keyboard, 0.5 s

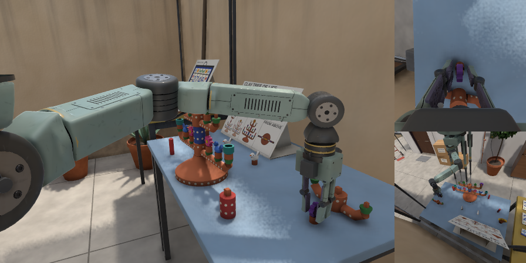R 266 368 528, 1 100 0, -57 1 82, 32. Base. Camera 408, -1 29 96, 100 5 0

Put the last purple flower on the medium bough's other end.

> x25
